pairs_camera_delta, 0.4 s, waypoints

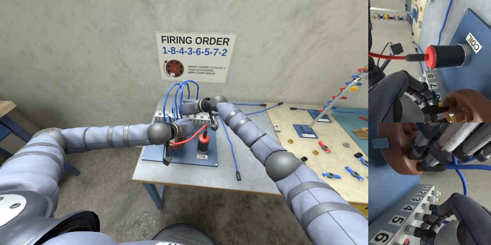R 18 -60 759, -11 -5 99, -99 13 -10, 8, tips 13 31 124, 22 54 126, 5 55 125, -10 43 56, -22 42 51. L -4 34 663, -13 -3 99, -99 11 -12, 7, tips 11 -33 124, 25 -56 126, 5 -55 124, -10 -43 56, -22 -42 51. Base. Camera 638, 0 -67 -74

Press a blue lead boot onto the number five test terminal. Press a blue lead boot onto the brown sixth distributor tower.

R: position x=+0 y=+2 z=+3 rotation rx=-0.5 ry=+0.2 rz=-0.2 grip=+1 thumb thumb_x=+0 thumb_y=-1 thumb_z=+0 index index_x=+0 index_y=+2 index_z=+0 middle middle_x=+0 middle_y=+1 middle_z=+0 ring ring_x=+0 ring_y=+0 ring_z=+0 little little_x=+0 little_y=+0 little_z=+0 | L: position x=+0 y=+3 z=+2 rotation rx=-0.5 ry=-0.1 rz=+0.2 grip=-7 thumb thumb_x=+4 thumb_y=+0 thumb_z=-1 index index_x=-2 index_y=-6 index_z=-1 middle middle_x=+1 middle_y=-9 middle_z=+0 ring ring_x=+0 ring_y=+3 ring_z=+6 little little_x=+1 little_y=+3 little_z=+5
